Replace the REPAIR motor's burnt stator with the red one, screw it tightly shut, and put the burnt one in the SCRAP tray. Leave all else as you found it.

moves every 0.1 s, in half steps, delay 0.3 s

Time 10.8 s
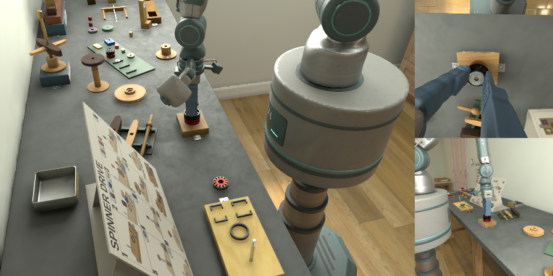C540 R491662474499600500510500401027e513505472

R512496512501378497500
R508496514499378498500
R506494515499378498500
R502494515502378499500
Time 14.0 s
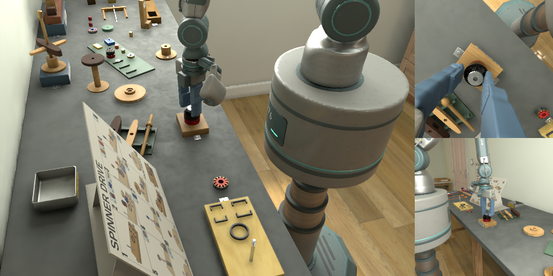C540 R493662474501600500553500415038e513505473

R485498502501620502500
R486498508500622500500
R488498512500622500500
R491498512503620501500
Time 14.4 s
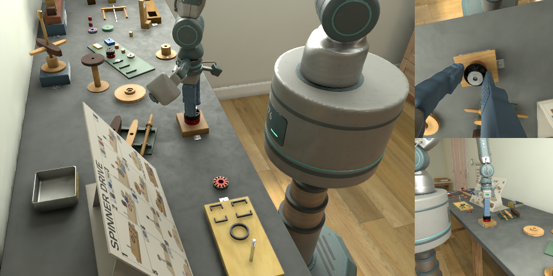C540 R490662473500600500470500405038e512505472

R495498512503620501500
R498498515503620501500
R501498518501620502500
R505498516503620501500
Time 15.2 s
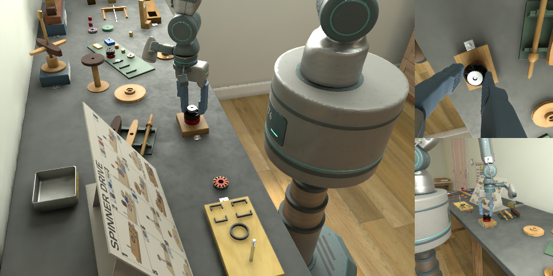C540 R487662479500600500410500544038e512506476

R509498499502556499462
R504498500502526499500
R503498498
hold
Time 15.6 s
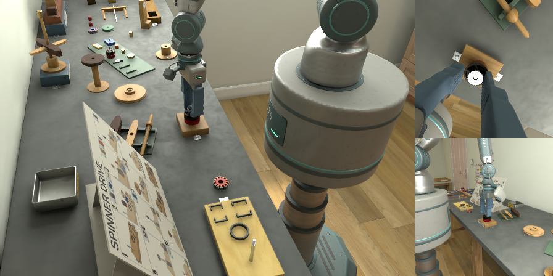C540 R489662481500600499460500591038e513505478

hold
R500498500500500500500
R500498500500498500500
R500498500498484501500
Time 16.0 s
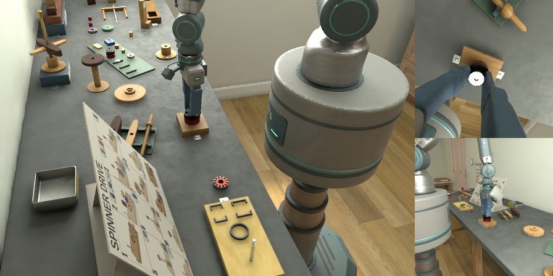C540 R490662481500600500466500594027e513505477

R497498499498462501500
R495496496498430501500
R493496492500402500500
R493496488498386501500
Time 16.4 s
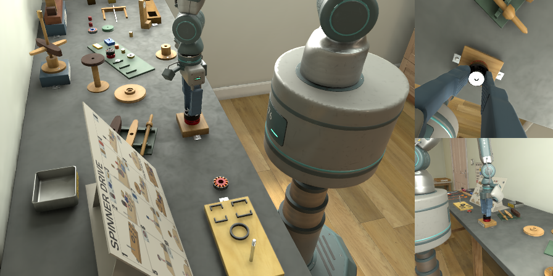C540 R490662481500600500460500592027e513505477

R495496487497380499500
R498496485497380499500
R501496486497380499500
R505496485497380499500
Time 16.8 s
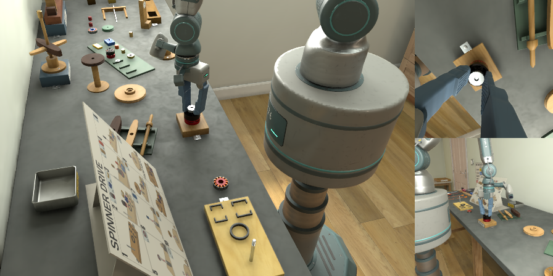C540 R488662479500600501411499545027e512505476

R508496486497380499500
R511496487499378498500
R513496490498378497500
R515496491498380497500
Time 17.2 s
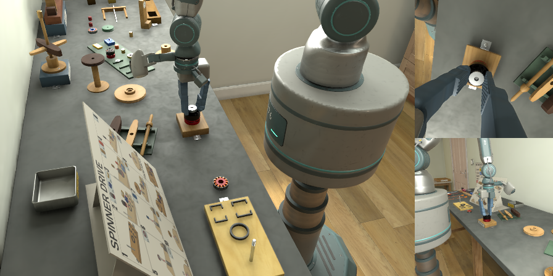C540 R488662476499600501408500461027e512505474

R516496495499380498500
R518496499499378498500
R517496501499378498500
R516496504499380498500
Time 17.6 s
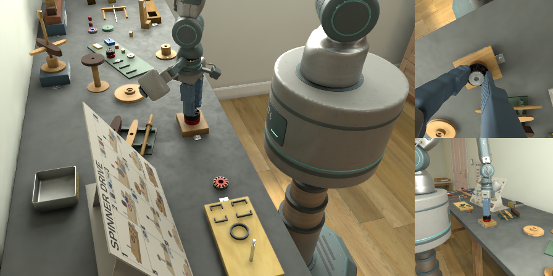C540 R489662474500600500459500409027e512505472

R516496507499380498500
R513496511499380498500
R512496512499380498500
R508496514501380497500
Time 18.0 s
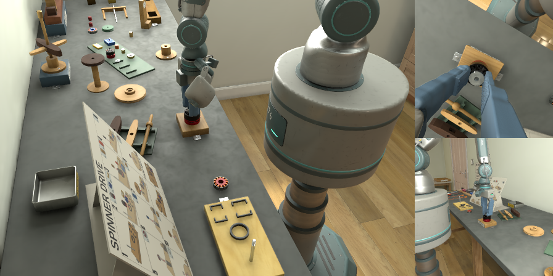C540 R492662474499600500552500415027e513504473

R506494515502378499500
R502494515500378500500
R499494514500380500500
R497492514500382500500
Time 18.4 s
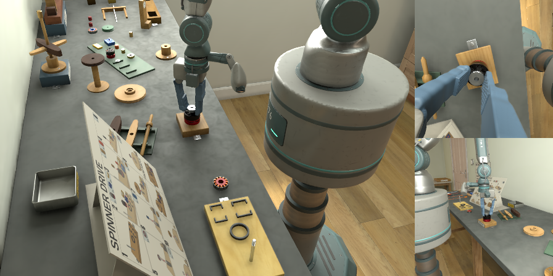C540 R494662477500600500599500484027e513504474

R494492510501390502500
R495492508501416502500
R498492504501444502500
R499492503501472502500
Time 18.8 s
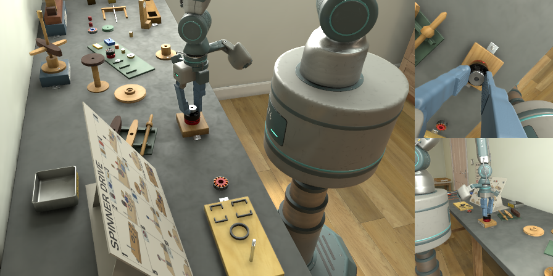C540 R493662479500600499577500563027e514504477

hold
hold
R502492499500500500511
hold
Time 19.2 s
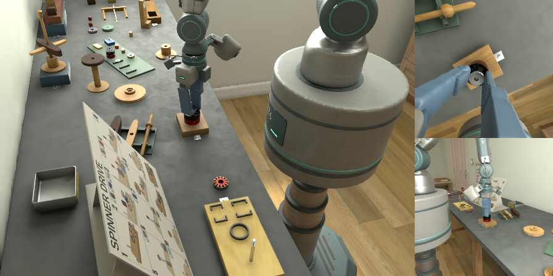C540 R493662480500600500550500586027e514504477

hold
hold
R502498499500504500500
R504500500500518500500
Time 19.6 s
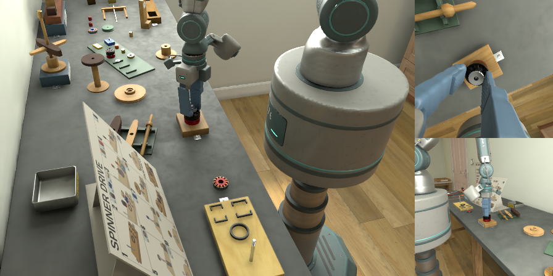C540 R493661480500600500550499587038e514504477

R509502499500536500500
R511502496501568502500
R513500490501596502500
R510498485500614500500
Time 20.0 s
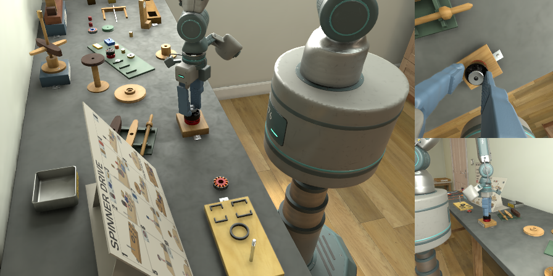C540 R493661480500600500554500584038e514504477

R509498483500620500500
R504498484500622500500
R501498483500622500500
R497498483500622500500
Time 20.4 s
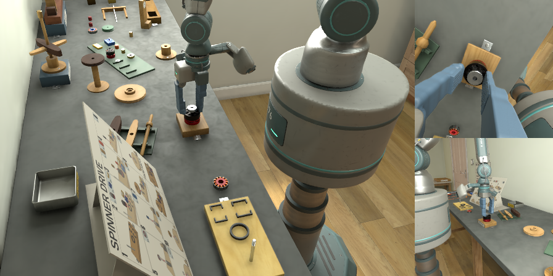C540 R495662478500600500596500528038e514504476

R493498483500620500500
R490498487500620500500
R488498488500622500500
R486498492500622500500
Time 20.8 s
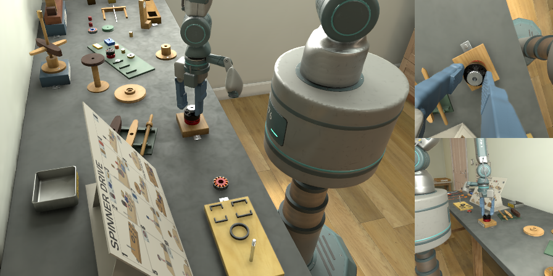C540 R494662475500600500583500445038e514504474

R486498497501622502500
R485498502501620502500
R486498504501620502500
R487498505500620500500
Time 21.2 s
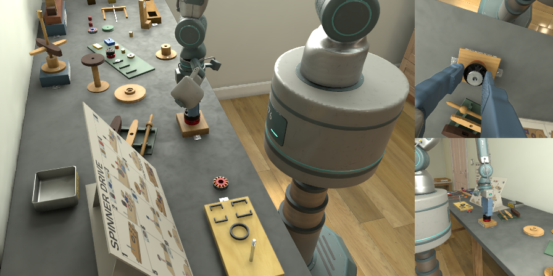C540 R491662473501600500512500401038e513505472

R489496509502620499500
R491496512503620501500
R493498516503622501500
R498498515501622502500
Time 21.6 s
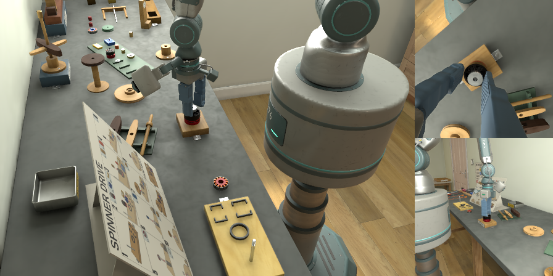C540 R488662474501600499433500426038e512505472

R500498516501620502500
R505498516503620501500
R508498514502620499500
R512498512502618499500
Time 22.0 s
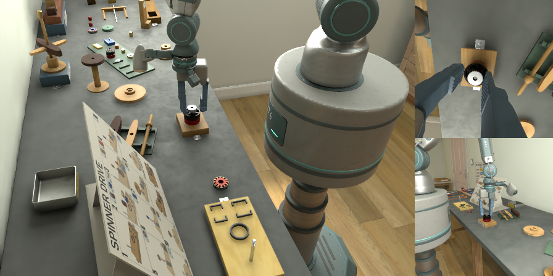C540 R487662478500600499400500503038e512506475

R515498510502610499500
R514498503503584501500
R510496501503556501462
R504496500500528500500
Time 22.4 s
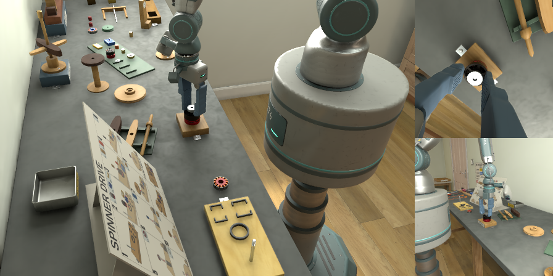C540 R488662480500600499428500570038e512505477

hold
hold
R500498500
hold
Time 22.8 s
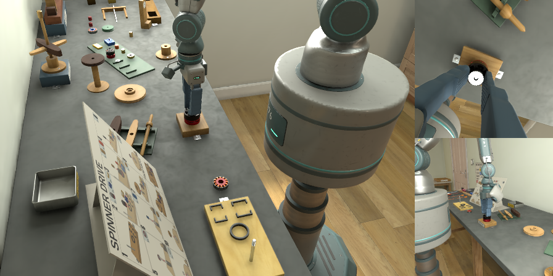C540 R490662481500600500467500594027e513505477

R500498500500496500500
R500498500500482500500
R497498499500462500500
R495498496500432500500
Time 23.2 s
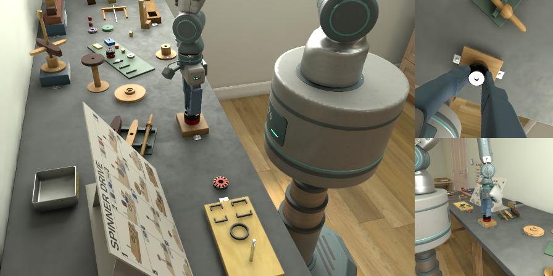C540 R490662481500600500467500594027e513505477

R493498492498404501500
R493498488498386501500
R495498487498380501500
R498498485497380499500
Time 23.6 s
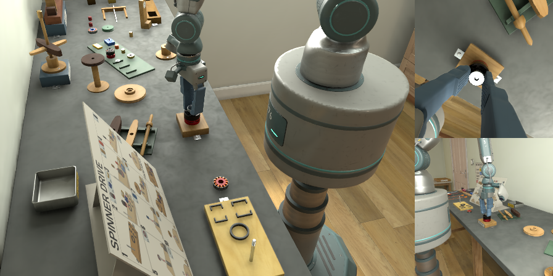C540 R489662480500600500437500577027e513505477

R502498485497380499500
R505498485497380499500
R508498486497380499500
R511498487497380499500
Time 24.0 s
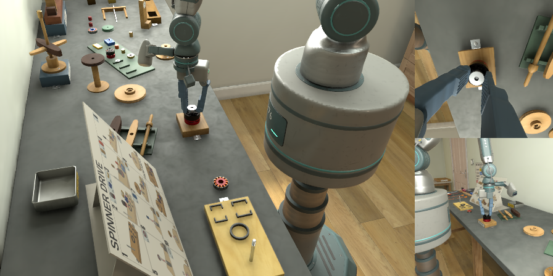C540 R487662478500600501400500503027e512505475

R514498489498378497500
R515498491499378498500
R518498494499380498500
R518498499499380498500
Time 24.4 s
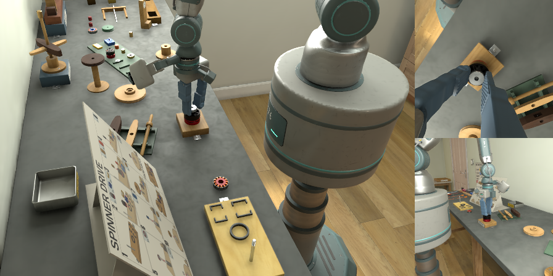C540 R488662475499600500432500427027e513505473

R519498500499380498500
R516498504501378497500
R516498507501378497500
R515498510499380498500
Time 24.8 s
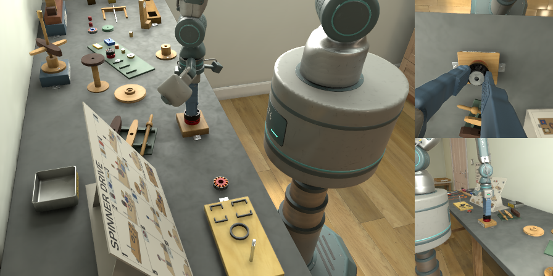C540 R491661474499600500512500401027e513504472

R512498512499380498500
R508496514501378497500
R506496515502378499500
R502496515502380499500
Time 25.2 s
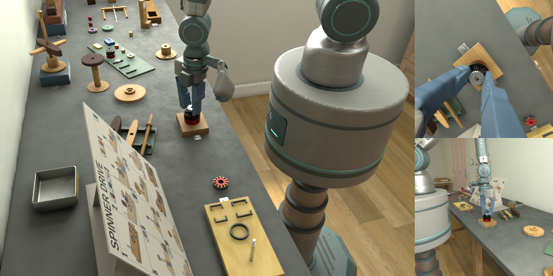C540 R493661475499600500583501444027e514504473

R499494514502380499500
R497494514500382500500
R494494510500390500500
R495492508500414500500
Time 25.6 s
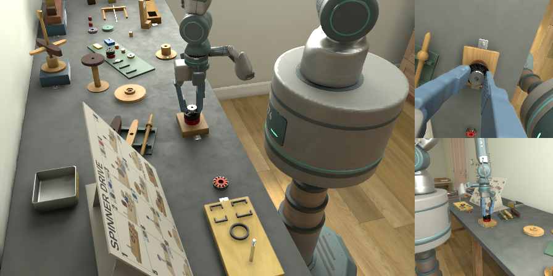C540 R494661478500600500596500526027e514504475

R496492505501442502500
R499492503501472502500
hold
hold
